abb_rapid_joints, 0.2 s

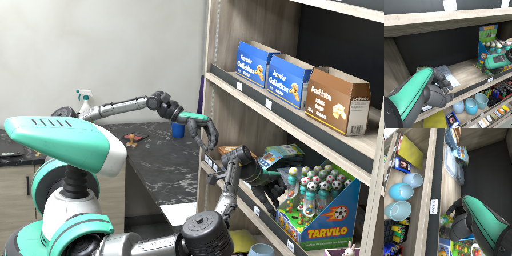R joints 121 38 -93 98 77 -67 2, 571 -89 31, 44 -35 -82, 62 78 0, 18, tips 15 24 124, 15 70 125, 6 43 74, -10 40 66, -22 40 59. L joints -8 109 43 112 118 -46 38, 472 196 124, 20 -56 -81, -95 10 -30, 5, tips 15 -37 125, 21 -57 125, 4 -57 125, -13 -57 122, -28 -60 109. Torso joints 296. Base. Camera -201 -1465 745, 33 89 -30, 94 -33 5
T_ROB_R: MoveAbsJ [121.2,38.3,-92.8,98.1,76.6,-67.3,2.4], vmax, fine, tool0;
T_ROB_R: g_MoveTo 17.9;
T_ROB_R: Set_thumb [14.9,23.7,124.1];
T_ROB_R: Set_index [15.5,69.9,125.5];
T_ROB_R: Set_middle [5.9,43.3,73.9];
T_ROB_R: Set_ring [-9.7,40.4,66.3];
T_ROB_R: Set_little [-21.7,39.6,59.3];
T_ROB_L: MoveAbsJ [-8.4,109.0,43.4,112.5,117.5,-46.1,37.8], vmax, fine, tool0;
T_ROB_L: g_MoveTo 5.2;
T_ROB_L: Set_thumb [14.7,-36.8,124.5];
T_ROB_L: Set_index [21.2,-57.1,125.2];
T_ROB_L: Set_middle [4.1,-56.7,125.1];
T_ROB_L: Set_ring [-12.5,-57.2,121.8];
T_ROB_L: Set_little [-27.8,-59.6,109.4];
Set_torso [296.0];
Set_base [0.0,0.0,0.0];

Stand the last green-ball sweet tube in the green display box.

T_ROB_R: MoveAbsJ [119.1,40.7,-90.4,98.5,81.2,-63.4,-8.1], vmax, fine, tool0;
T_ROB_R: g_MoveTo 17.6;
T_ROB_R: Set_thumb [15.0,23.7,124.0];
T_ROB_R: Set_index [15.3,70.0,125.4];
T_ROB_R: Set_middle [5.7,43.4,73.9];
T_ROB_R: Set_ring [-9.7,40.4,66.0];
T_ROB_R: Set_little [-21.5,39.6,59.3];
T_ROB_L: g_MoveTo 5.3;
T_ROB_L: Set_thumb [14.6,-36.7,124.1];
T_ROB_L: Set_index [21.2,-57.2,125.2];
T_ROB_L: Set_middle [4.1,-56.9,125.2];
T_ROB_L: Set_ring [-12.5,-57.1,121.8];
T_ROB_L: Set_little [-27.8,-59.4,109.4];
